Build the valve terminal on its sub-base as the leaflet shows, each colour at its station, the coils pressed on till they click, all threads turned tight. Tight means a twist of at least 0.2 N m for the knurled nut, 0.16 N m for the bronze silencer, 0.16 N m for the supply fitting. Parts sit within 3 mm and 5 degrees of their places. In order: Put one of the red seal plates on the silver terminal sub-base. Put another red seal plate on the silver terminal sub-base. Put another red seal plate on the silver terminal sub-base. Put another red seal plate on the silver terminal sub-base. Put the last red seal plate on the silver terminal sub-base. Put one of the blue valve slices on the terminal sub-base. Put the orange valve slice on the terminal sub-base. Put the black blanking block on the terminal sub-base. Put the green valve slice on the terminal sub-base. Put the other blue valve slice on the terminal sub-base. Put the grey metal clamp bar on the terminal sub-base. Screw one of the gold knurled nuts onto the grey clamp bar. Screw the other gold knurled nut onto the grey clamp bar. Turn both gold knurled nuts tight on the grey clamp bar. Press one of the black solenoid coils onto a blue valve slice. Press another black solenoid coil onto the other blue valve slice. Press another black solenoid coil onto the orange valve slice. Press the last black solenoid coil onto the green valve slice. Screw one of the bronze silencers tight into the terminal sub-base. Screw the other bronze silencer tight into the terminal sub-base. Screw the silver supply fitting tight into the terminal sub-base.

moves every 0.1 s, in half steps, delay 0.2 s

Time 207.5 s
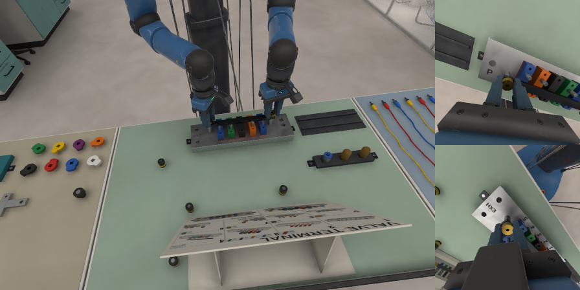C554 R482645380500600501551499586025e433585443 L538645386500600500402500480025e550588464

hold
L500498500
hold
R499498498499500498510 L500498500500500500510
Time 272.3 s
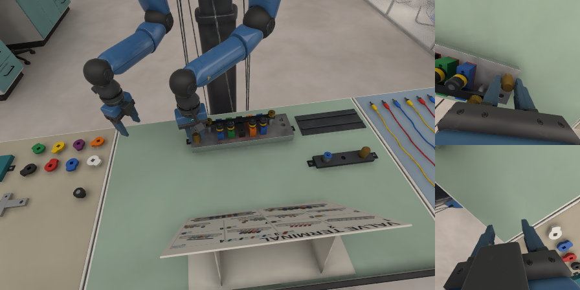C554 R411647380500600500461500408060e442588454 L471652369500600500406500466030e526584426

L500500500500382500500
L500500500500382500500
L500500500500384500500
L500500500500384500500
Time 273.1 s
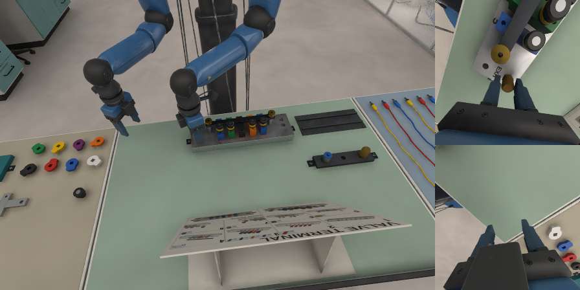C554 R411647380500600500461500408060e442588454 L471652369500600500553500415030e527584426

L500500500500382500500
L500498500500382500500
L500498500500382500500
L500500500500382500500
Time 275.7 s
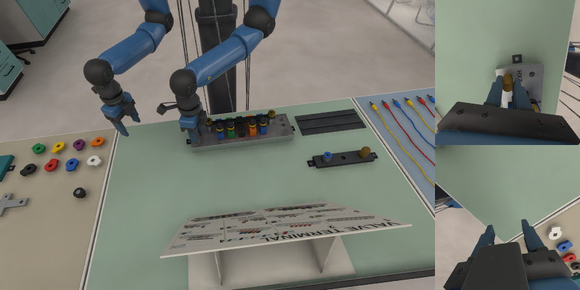C554 R411647380500600500461500408060e442588453 L471652369500600500532500595023e526584426

L500500503500618500500
L500500503500618500500
L501500504500618500500
L501500504500618500500
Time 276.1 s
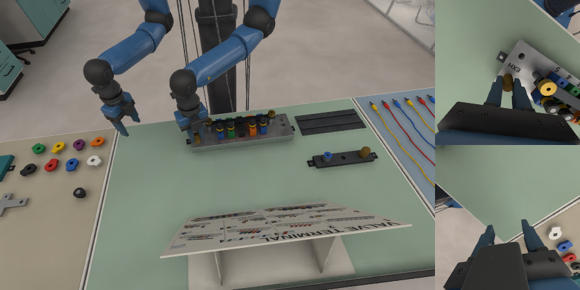C554 R411647380500600500461500408060e442588453 L471652369500600500594500534023e526584426

L501500504502618499500
L501500504502618499500
L502500503500618500500
L502500503500618500500
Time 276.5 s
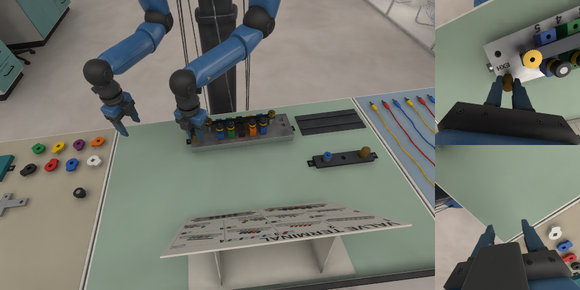C554 R411647380500600500461500408060e442588454 L470652369500600500585500448023e526584426

L502500503502618499500
L502500503500618500500
L502500503500618500500
L502500503500616500500
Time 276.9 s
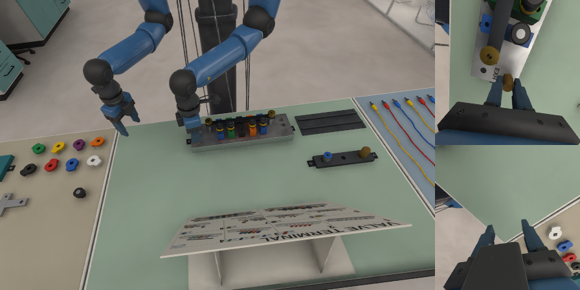C554 R411647380500600500461500408060e442588454 L470652369500600500512500401023e526584426

L504500502500618500500
L503500500499618498500
L503500500499618498500
L503500500500618500500
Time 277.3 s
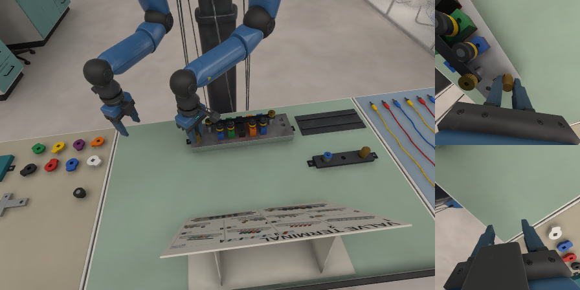C554 R411647380500600500461500408060e442588454 L470652369499600500430500429023e527584426

L503500500500618500500
L501500502500618500500
L500500500500610500510
L500500500500576500507
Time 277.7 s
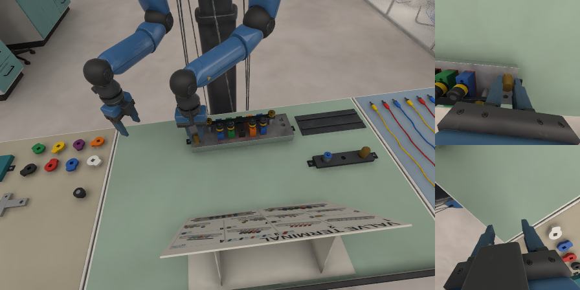C554 R411647380500600500461500408060e442588454 L471652369500600500401500510023e526584426

L500500500500538500500
L500500500500514500500
hold
L500498500
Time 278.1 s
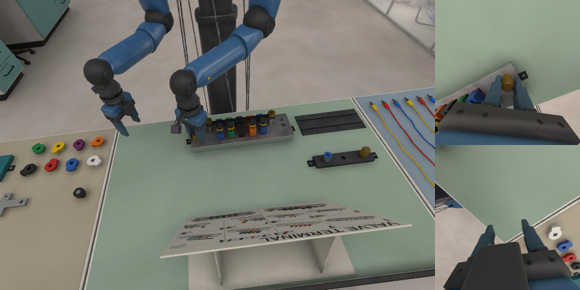C554 R411647380500600500461500408060e442588453 L471653369500600500417500555033e526584426

hold
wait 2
L500500500500450500500
L500500500500400500500
L500500500500384500500
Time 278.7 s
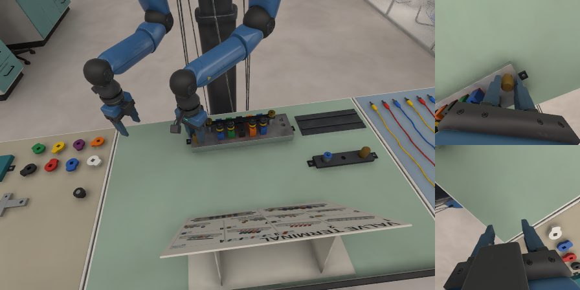C554 R411647380500600500461500408060e442588454 L471652369500600500417500556030e526584426

L500500500500382500500
L500500500500382500500
L500500500500382500500
L501498502500382500500
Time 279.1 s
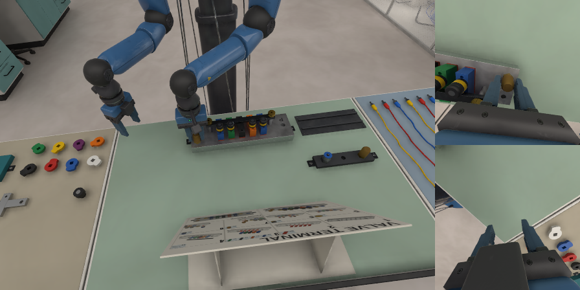C554 R411647380500600500461500408060e442588454 L471653369500600500403500477030e526584426

L501498502500382500500
L500500500500384500500
L500500500502384499500
L500500500502382499500
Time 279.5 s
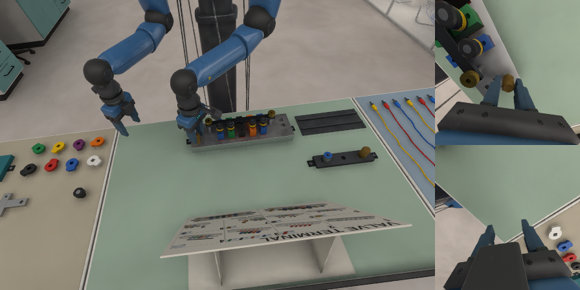C554 R411647380500600500461500408060e442588454 L471652369499600500457500410030e527584426

L500498500500382500500
L500498500500382500500
L500500500500382500500
L500500500500382500500
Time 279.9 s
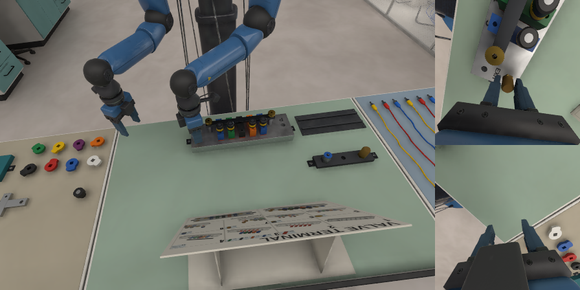C554 R411647380500600500461500408060e442588454 L471652369500600500544500410030e527584426

L500500500500382500500
L500500500500382500500
L500500500500384500500
L500498500500382500500
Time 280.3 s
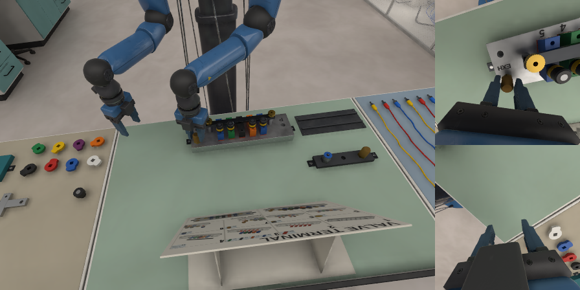C554 R411647380500600500461500408060e442588454 L471653369500600500598500478030e527584426

L500498500500382500500
L500500500500382500500
L500500500500382500500
L500500500500382500500
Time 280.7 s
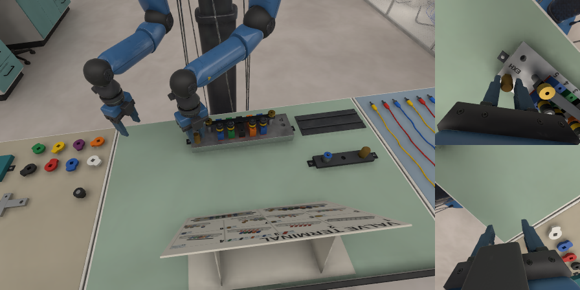C554 R411647380500600500461500408060e442588454 L471652369500600500578500563030e527584426

L500500500500384500500
L500500500500384500500
L500498500500390500482
L501498502500424500500
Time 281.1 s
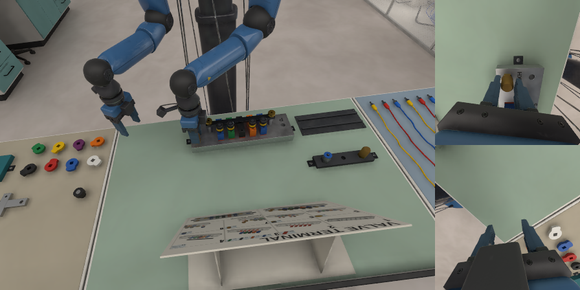C554 R411647380500600500461500408060e442588454 L471653369500600500500500600030e526584426

L501500502500462500500
L498500501500486500500
hold
hold
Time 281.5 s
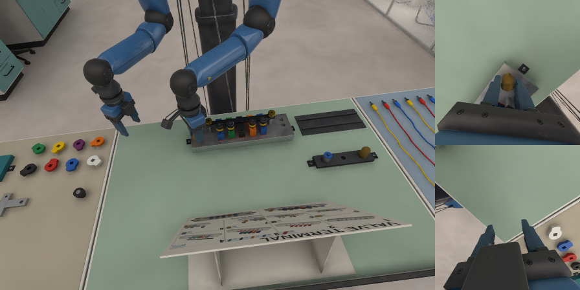C554 R411647380500600500461500408060e442588454 L471652369500600500445500583028e527584426

hold
hold
L498500501500550500500
L498500501500600500500
L498500501500618500500
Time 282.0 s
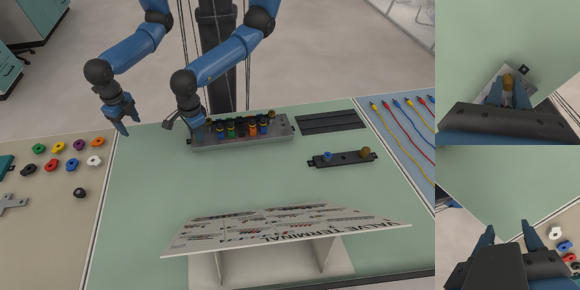C554 R411647380500600500461500408060e442588453 L471652369500600500443500582023e527584426

L498500501500618500500
L498500501500620500500
L497500502500620500500
L498500504500620500500
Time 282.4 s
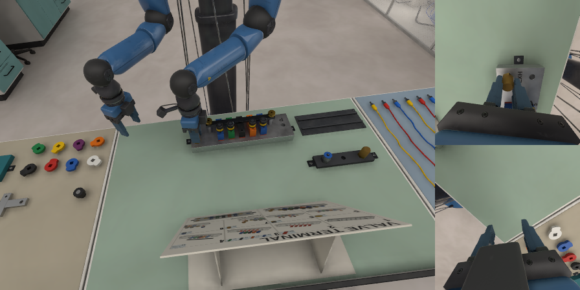C554 R411647380500600500461500408060e442588453 L471653369500600500521500598023e526584426

L498500504501620502500
L499500506501620502500
L499500506500620500500
L501500504500620500500
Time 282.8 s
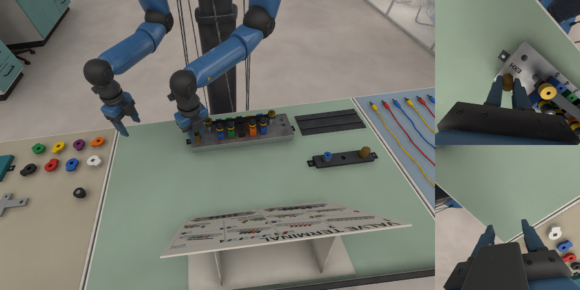C554 R411647380500600500461500408060e442588453 L471653369500600500589500545023e526584425

L501500504500620500500
L502500506500620500500
L502500506502620499500
L503500505502618499500
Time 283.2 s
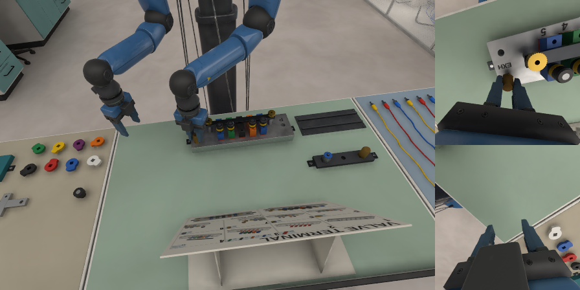C554 R411647380500600500461500408060e442588454 L470653369500600500591500458023e526584426

L503500505502620499500
L503500505502620499500
L504500502502620499500
L504500502500620500500
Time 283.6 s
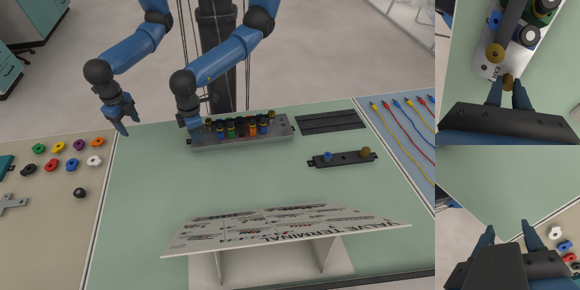C554 R411647380500600500461500408060e442588454 L470653369500600500524500403023e526584426

L504500502500620500500
L504500502499618498500
L503500500499618498500
L503500500500618500500
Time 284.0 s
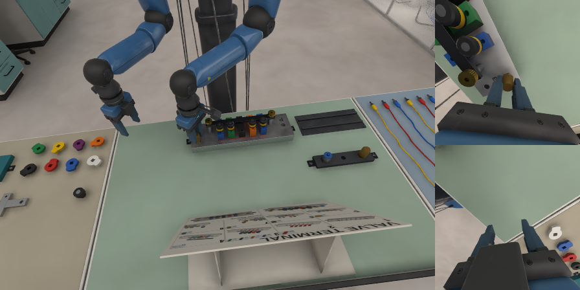C554 R411647380500600500461500408060e442588454 L470653369499600500439500421023e526584426

L503500500500618500500
L502500499499618498500
L502500499500612500510
L502500499500576500507
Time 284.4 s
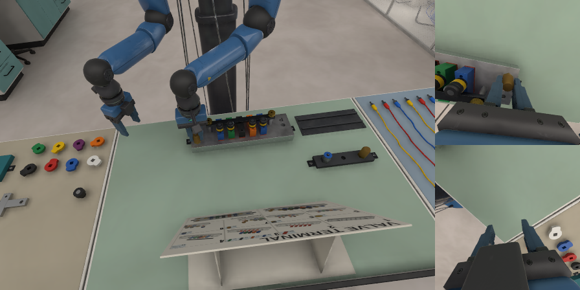C554 R411647380500600500461500408060e442588454 L471653369500600500400500499023e526584426

L500500500499536498500
L500500500500514500500
hold
hold
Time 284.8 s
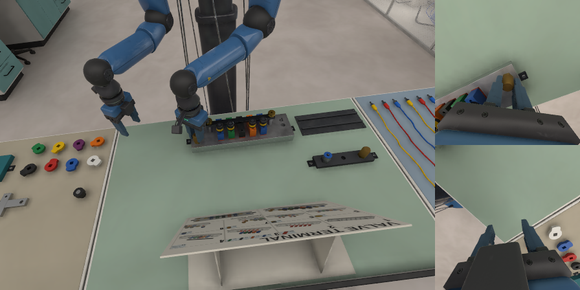C554 R411647380500600500461500408060e442588454 L471653369500600500416500554023e526584426

hold
hold
hold
L500498500500450500500
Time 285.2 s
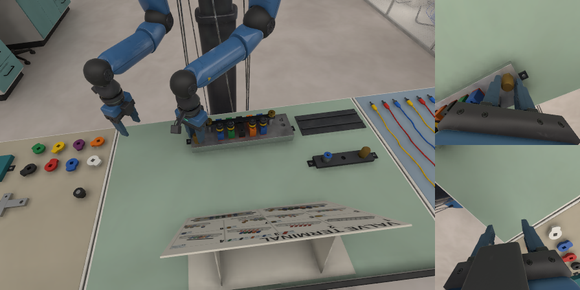C554 R411647380500600500461500408060e442588453 L471653369500600501417500555030e526584426

L500498500500400500500
L500500500499384498500
L500500500499382498500
L500498500500382500500
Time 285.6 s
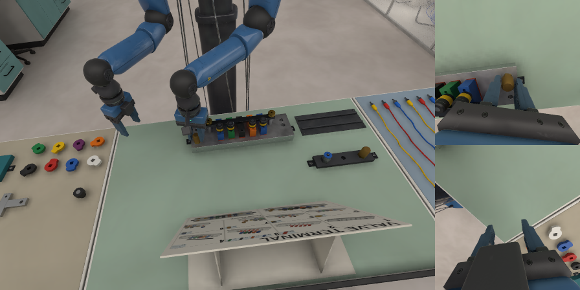C554 R411647380500600500461500408060e442588454 L471653369500600500401500511030e526584426

L500500500500384500500
L500500500500382500500
L500500500500382500500
L501500502500382500500
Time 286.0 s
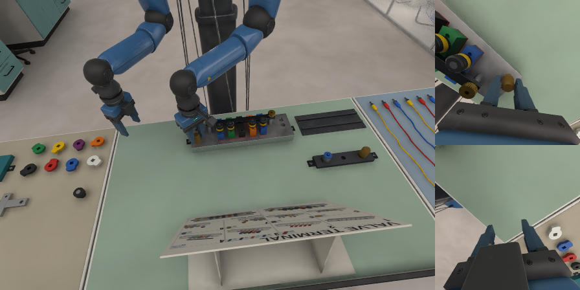C554 R411647380500600500461500408060e442588454 L471653369500600500430500429030e526584426

L500500500500382500500
L500498500500382500500
L500498500500384500500
L500500500500382500500
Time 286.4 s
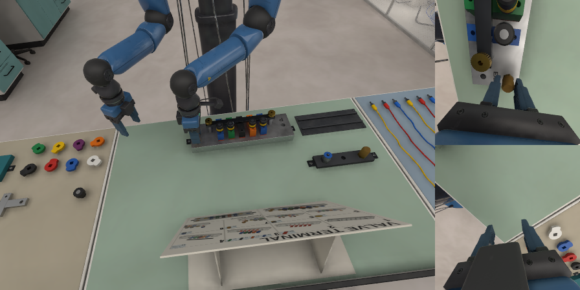C554 R411647380500600500461500408060e442588454 L471653369500600500512500401030e527584426

L500500500500382500500
L500500500500382500500
L500498500500382500500
L500498500500382500500
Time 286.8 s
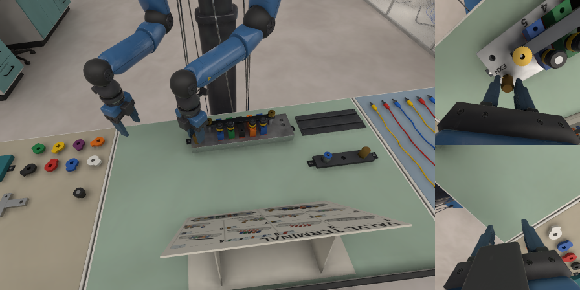C554 R411647380500600500461500408060e442588454 L471653369500600500585500447030e527584426

L500500500500384500500
L500500500500382500500
L500500500500382500500
L500500500500382500500
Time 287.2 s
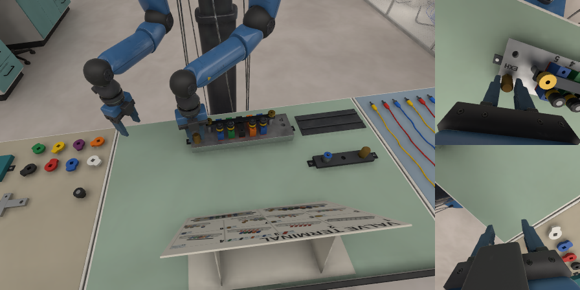C554 R411647380500600500461500408060e442588454 L471653369500600500594500533030e526584426

L501500502500382500500
L501500502500382500500
L500500500500382500500
L500498500500382500500
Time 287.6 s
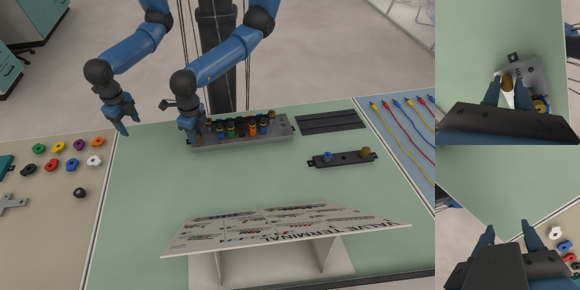C554 R411647380500600500461500408060e442588454 L471653369500600500533500594030e526584426

L500498500500390500482
L500500500500424500500
L500500500500464500500
L500500500500488500500
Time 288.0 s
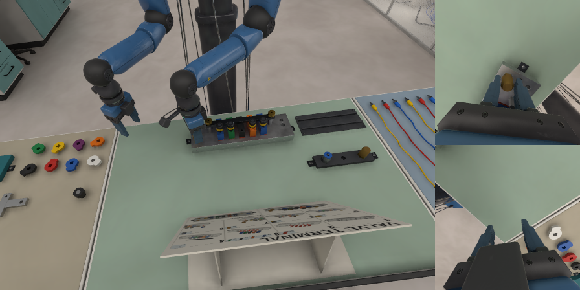C554 R411647380500600500461500408060e442588454 L471653369500600501452499588030e526584426

hold
hold
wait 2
L500500500500548500500
L500500500498598501500
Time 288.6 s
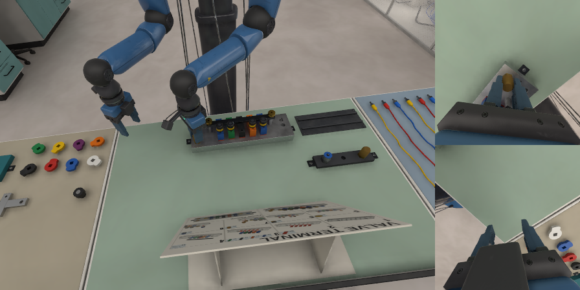C554 R411647380500600500461500408060e442588454 L471653369500600501444499583023e526584426

L498500501498616501500
L498500501500618500500
L500500503500618500500
L500500503500618500500
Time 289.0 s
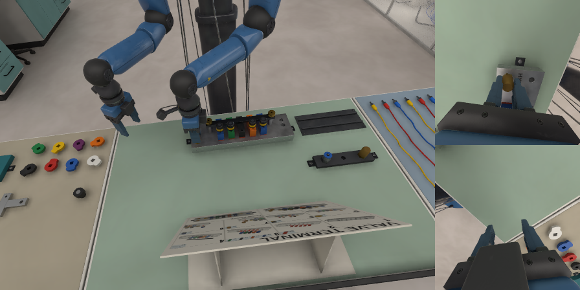C554 R411647380500600500461500408060e442588453 L471653369500600500510500599023e526584426

L500500503500618500500
L500500503500618500500
L500500503500618500500
L500500503500618500500
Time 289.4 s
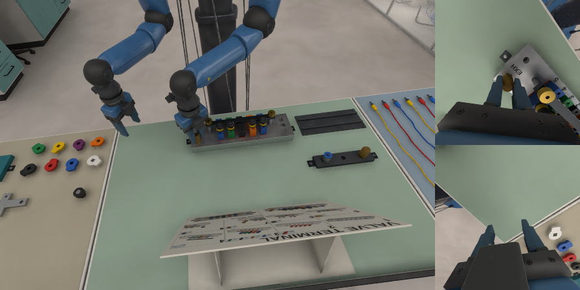C554 R411647380500600500461500408060e442588453 L471653369500600500584500554023e526584426

L501500504500618500500
L501500504500618500500
L501500504500618500500
L502500503500618500500
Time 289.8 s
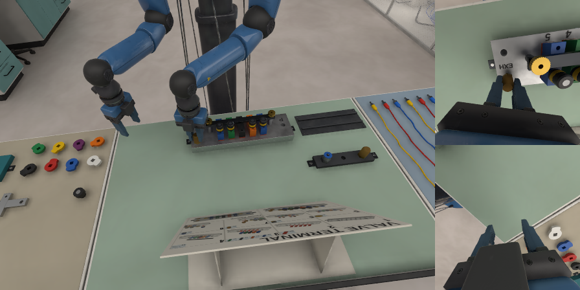C554 R411647380500600500461500408060e442588454 L471653369500600500595500468023e526584426

L502500503500618500500
L502500503502618499500
L502500503502618499500
L502500503500618500500
